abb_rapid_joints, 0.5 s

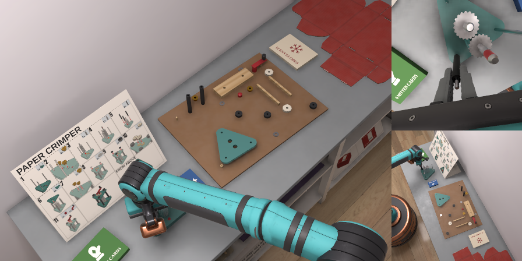R joints -42 -2 108 0 74 -135, 484 379 104, 0 0 -100, -5 -100 0, 13. Camera -152 376 1403, 55 -14 -82, -34 -94 -7
MoveAbsJ [-41.9,-1.9,107.7,0.0,74.1,-135.3], vmax, fine, tool0;
g_MoveTo 12.9;

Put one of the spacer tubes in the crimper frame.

MoveAbsJ [-42.0,-1.8,107.9,0.0,73.8,-135.1], vmax, fine, tool0;
g_MoveTo 25.9;
